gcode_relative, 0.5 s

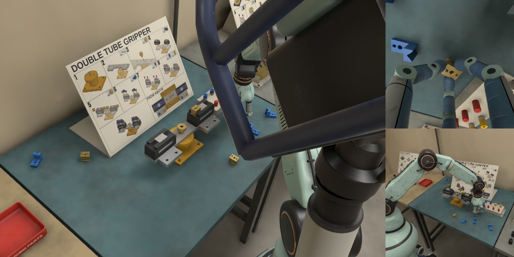R 385 -421 38, 0 0 -100, 100 -5 0, 18, tips 0 -15 146, 15 8 146, -16 8 146. Base. Camera -33 484 889, 39 -61 -69, -79 -60 8

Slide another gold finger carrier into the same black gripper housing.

G91 G1 X17.7 Y16.6 Z64.6 A-0.1 B-0.1 C42.9 S2.5
M100 (index) -1.0 1.3 -0.1
M100 (middle) 1.3 1.1 -0.1
